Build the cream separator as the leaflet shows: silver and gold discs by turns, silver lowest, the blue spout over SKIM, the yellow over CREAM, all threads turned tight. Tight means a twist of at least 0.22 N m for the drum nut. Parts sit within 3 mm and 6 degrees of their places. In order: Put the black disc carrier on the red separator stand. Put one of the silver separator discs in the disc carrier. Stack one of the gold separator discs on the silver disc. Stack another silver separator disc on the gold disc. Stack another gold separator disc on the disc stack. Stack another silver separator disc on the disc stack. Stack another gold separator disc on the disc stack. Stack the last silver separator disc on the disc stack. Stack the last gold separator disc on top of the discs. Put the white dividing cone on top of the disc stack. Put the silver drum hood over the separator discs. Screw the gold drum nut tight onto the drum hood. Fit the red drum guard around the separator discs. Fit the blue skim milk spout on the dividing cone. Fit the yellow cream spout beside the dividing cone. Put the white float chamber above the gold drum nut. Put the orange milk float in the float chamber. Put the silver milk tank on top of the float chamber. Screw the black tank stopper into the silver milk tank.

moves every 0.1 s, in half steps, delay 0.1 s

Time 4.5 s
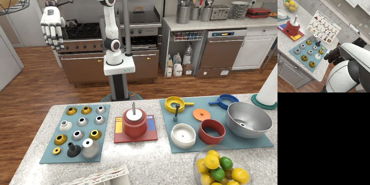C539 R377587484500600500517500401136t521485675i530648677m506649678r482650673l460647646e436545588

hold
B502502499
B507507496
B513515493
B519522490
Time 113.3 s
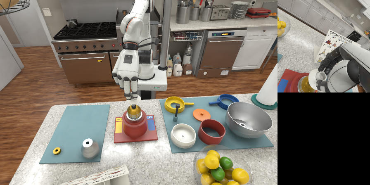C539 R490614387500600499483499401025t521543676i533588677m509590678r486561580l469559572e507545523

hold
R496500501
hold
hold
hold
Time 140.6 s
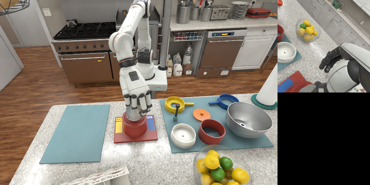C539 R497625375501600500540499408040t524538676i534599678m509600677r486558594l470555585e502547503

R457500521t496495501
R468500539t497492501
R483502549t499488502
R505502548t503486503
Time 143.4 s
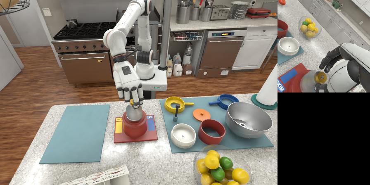C539 R490626387501600499540499409045t522533676i534599678m509600677r486558594l470555585e503546513

R539498490
R541496479
R531498467t502505499
R512498458t501507499
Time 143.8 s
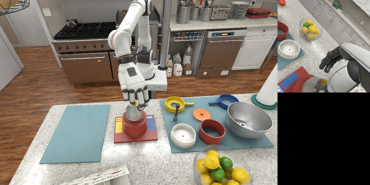C539 R498626382501600499540499408049t522529677i534599678m509600677r486558594l470555585e503546509

R493498457t499507499
R472498466t497506499
R458498480t495502500
R456498501t496499500
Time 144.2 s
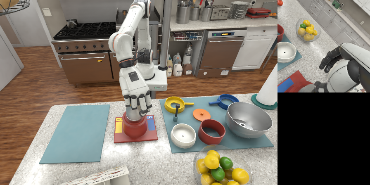C539 R497626375501600500540500408040t524538676i534599678m509600677r486558594l470555585e502548503

R457500521t496495501
R460500541t497491501
R470500553t499487502
R499502557t502486503
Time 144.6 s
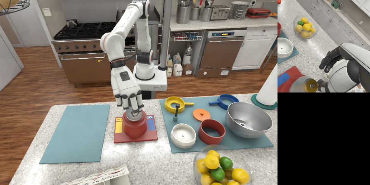C539 R488626377501600499540498409034t518544674i534599678m509600677r486558594l470555585e501547504

R522502551t504491502
R521500531t502499500
R508498513t502503499
hold
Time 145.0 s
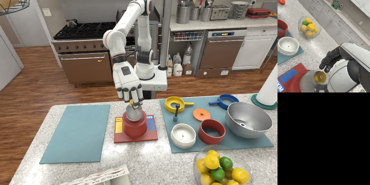C539 R490626387501600498540498408047t521531677i534599678m509600677r486558594l470555585e503546513

hold
hold
hold
Rt500504500i500496500m500495500
Rt500510500i500490500m500490500
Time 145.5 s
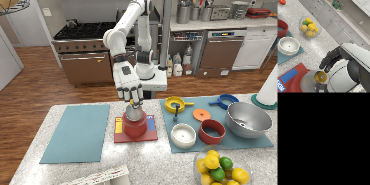C539 R490626387501600499540499409045t521533676i534599678m509600677r486558594l470555585e503546513

R500500502500502500500t500511500i500490500m500489500
Rt500509500i500496500m500496500
Rt500497500i500496500m500501500
R500500502500504500500t500504499i500499500m500497499r500500499l500500499
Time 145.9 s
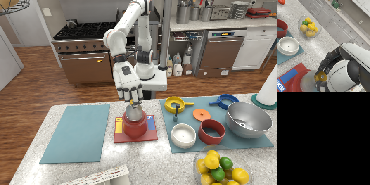C539 R490626387501600499540499408028t521541677i534589678m509592678r486558594l470555585e503546513

R500500500500516500500t501510497i499497499m499493498r500500496l500500497
R500498500500530500500l501501496
R500498502500540500500r500500496l501501496
R500498502500544502500t501511497i500497499m500494498r500500496l501501496
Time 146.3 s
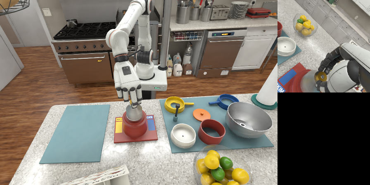C539 R490626387501600499528499404026t522542676i533588677m509591678r486557590l470556582e504545515

R500498502500546502500t501513497i499496499m500493498r500500496l501501497
R502500502498548502500m500492497r499501496l500501497
R502498502498548502500t501514496i499495498m500491497r499501496l500501497
R502498502500546502500r500501496l500501497
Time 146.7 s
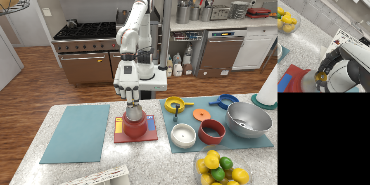C539 R490626387500600499493499400026t522542676i533588677m509591678r486558586l470557577e506545521

R502498502502546500500
R502500502500550500500t501513497i500495499r500501497l500501498
R502500502500552502500
R502500500502560502500r499502498l500501498
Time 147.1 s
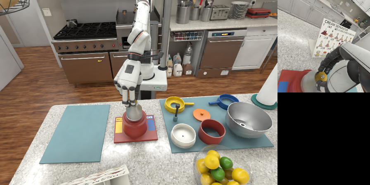C539 R490626387501600498457499410026t521542676i533587677m509591678r486559581l470558574e507545522

R502500500502570502500
R502500500502574502500
R500500500504576499500
R500500500504566499500t506513497m499489496r500501499
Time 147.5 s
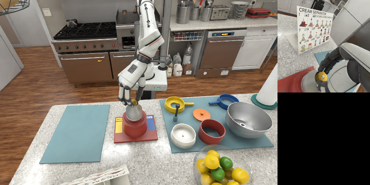C539 R490626386499600498419498442025t518543676i534586677m509592678r486560580l469559572e508546513

R500500502504552499500
R500500502504532499500
Rt509514497
R501500504502504500500
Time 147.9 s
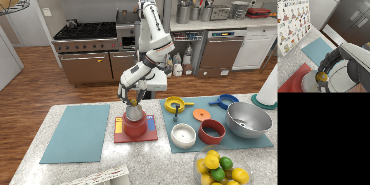C539 R490626386499600499403499478025t517543676i534586677m509592678r486561579l469559572e510548501

hold
Rt501511497i498497499m500490497
Rt499505499i499499500m500495499
R499496508502498500500t499499500i501500500m500499500
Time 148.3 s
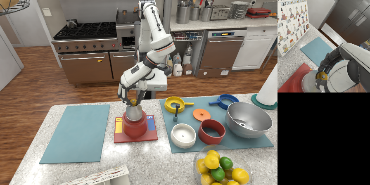C539 R490626385499600499402499478023t524545676i534586677m509593678r486561579l469559572e510548500

R499492508500484500500t499498500i500501500m500501500
R499488508500466500500t499498500i500501500m500501500
R499488508500444498500t499498500i500502500m500502499
R499494506500420498500t499497500i500502499m500503499
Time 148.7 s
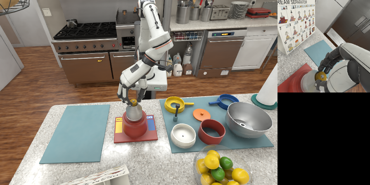C539 R490625386499600500411499454029t524542676i535589678m509595679r486561579l469559572e508546508

R499502504498418500500t499495500i499508500m500504499r500499502l500499502
R499508504498432500500t498495500m500502500r500497509l501497507
R499506504498456498500m500499500r500498507l501498505
R498500502496482499500m500499500l501498507
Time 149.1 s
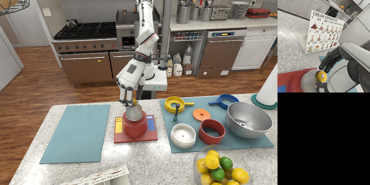C539 R490626387499600501442500418039t522537676i534596678m509598678r486558585l469557577e507545518

R498498502r500498505l501499506
Rl501499506
Rr500499504l500500503
Rr500500503
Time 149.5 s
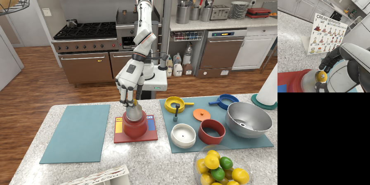C539 R490626387499600499446499416040t522536676i534597678m509597678r486556591l470555584e507545520

Rr500501502
R498498500
Rl501500500
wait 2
Rt500505500i500496500m500494500
Rt500511500i500490500m500489500
Rt500503499i500499500m500498499
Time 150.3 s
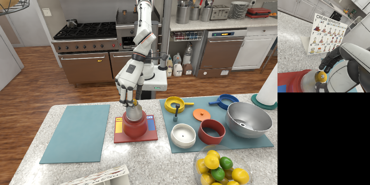C539 R490626387499600499446499416037t522537676i534596678m509596678r486557593l470556584e507545520

Rt501512497i499496499m500496498r500500497l500500498
Rt502523493i498492497m500490495r500500496l500500496
Rt502529491i498488497m499487495r500500496l501501496
Rt502527491i499489497m499487495r500500496l501501496
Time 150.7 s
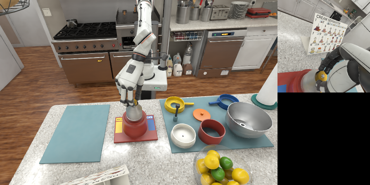C539 R490626387499600499446499416026t522543676i533590677m509592677r486557590l470556581e507545520

R498498500500502500500t502528491i499488497m499485495r500500496l501501497
R498498500500508500500r500501496l500501497
R498498500500514500500i498488496r500501496l500501497
R498498500500522500500m500486494r499501496l500501497
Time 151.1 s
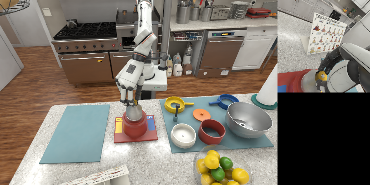C539 R490626387499600499442499418025t522544676i534589677m508591678r486558585l470558577e507545519

R498498500500530500500t502522493i498492497m500489495r499501496l500501497
R498498500500532500500t503521494i499494498m500489496l500501497
R496498503500532500500t504519494r500502498
R496498503500534500500t505521494
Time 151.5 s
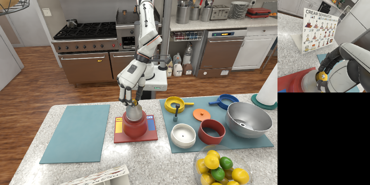C539 R490626386499600499428499431024t519544676i533588677m509592678r486558581l469559573e507545516

R498498502502534500500t506524493i498493498m499486495r500502499
R498500502502534500500t506527492i498492498m499485494
R498500502502532500500t507528491i498491497m499483493
R496500503502534500500
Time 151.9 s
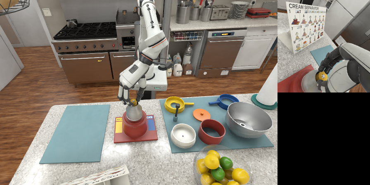C539 R490626386499600499411499454024t518545676i533587677m509593678r486561580l469559572e508546508

R497500505502534500500
R499500504502534500500
R497500507502536500500t511527491
R497500507502536500500
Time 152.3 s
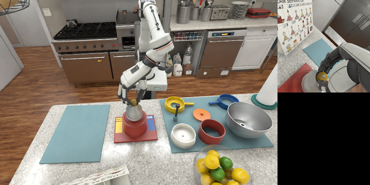C539 R490626386499600499404499474023t516545676i533586676m510593678r486561580l469559572e510548502

R497500507502536500500
R499500506502536498500t513528491i498493498m498481492
R499500506502536498500
R499500504502530500500
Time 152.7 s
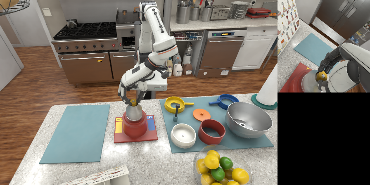C539 R490626386499600499400499502023t517545676i534587677m508593678r486561580l469559572e511551492

R499500504502520500500t513527491i497491497
R499500506502512498500
R499500506t515527491
hold
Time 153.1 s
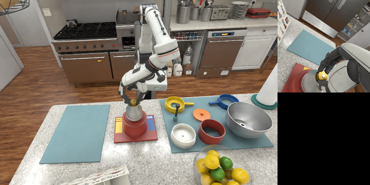C539 R490626386499600500401499513023t517545676i534587677m508593678r486561580l469559572e511552489

hold
R499502506t508514496i498495499m500491497
Rt499500500i500499500m500499500
R499504506t500499500i500501500m500501500
Rt500499500i500502500m500502500
Rt500499500i499502500m500502500
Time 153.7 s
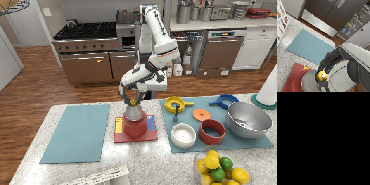C539 R490626386499600500401499514027t517543676i535589677m508594678r486561580l469559572e511552489

R501498504t500498500i499502500m500503500
R501476504t502489500i499509500m500508500r500500504l501498504
R502454502500496500500t503484500i500517500m500513500r500498505l500498504
R514452502498478500500t503482500i499521500m501516500r500495506l501497505
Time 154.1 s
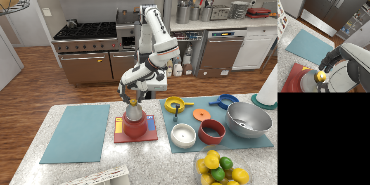C539 R490623386499600500401499515042t518536676i534597677m508601678r486560582l469558575e511552489

R530464499496460501500t502483501i499518501m501516500r500498507l501498506
R548478499496450501500t502483501i500515501m500516500r500499506l501499505
R562486494496448499500t501483500i500515500m500516500r500501505l500500505
R574494493494448499500t501483500i500515500m500517500r500500503
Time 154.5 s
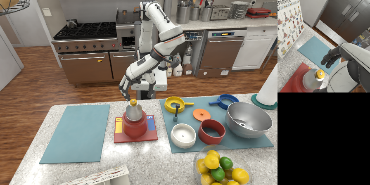C539 R500616385499600498402499479093t521510677i534624678m509625678r486557591l470555582e512548500

R580498494493446497500t500483500i500516500m500517500r500500503
R584502493493446497500t501488501i500516500m500517500l501500501
R584506491493448495500t500487499i500512499m500512500
R588510490495446495500m500505500
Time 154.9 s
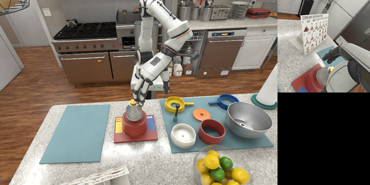C539 R516617383501600495416498447132t522492677i534645678m509646678r486557594l470555584e512547506

R590512492495446495500
R590516492495446493500
R592518490495446493500
R589522488495446493500
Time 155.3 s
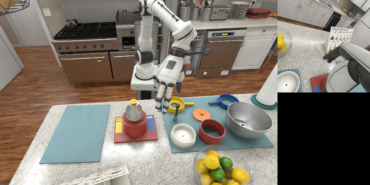C539 R536620380506600495444499417136t521485676i534647677m509648678r486557594l470555585e512546511

R590524490496446490500
R590528490496446490500
R589530488497448492500
R587534488499448492500
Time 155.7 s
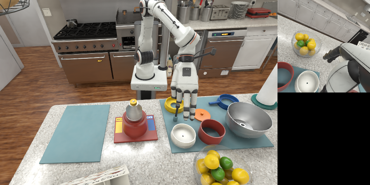C539 R557626378511599497482499402136t521485676i534647677m509648678r486557594l470555585e513546509

R585538489498448490500
R581544487498448490500
R579548488498448490500
R571556489500448490500
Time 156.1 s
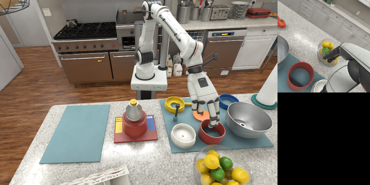C539 R576635375514599504522500403136t521485676i534647677m509648678r486557594l470555585e517549499

R563560490500450490500
R551566490500456490500
R535566492501462492500
R518552497501474492500
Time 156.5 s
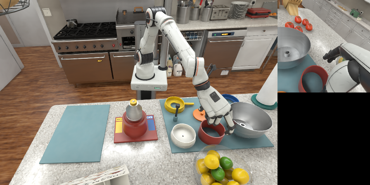C539 R590649373515598511556500417136t521485676i534647677m509648678r486557594l470555585e522555485

R506532501499486494500
R498514502
hold
R498500500500500498500
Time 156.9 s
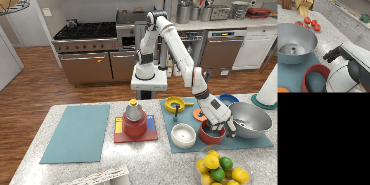C539 R591656373516598512564499423136t521485676i534647677m509648678r486557594l470555585e523559479

hold
R498498502
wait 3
R496498503
hold
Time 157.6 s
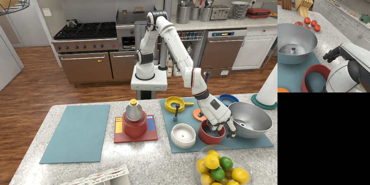C539 R591656373517598512564499423136t521485676i534647677m509648678r486557594l470555585e523559479

hold
hold
R496516501
R494534499
R494542501
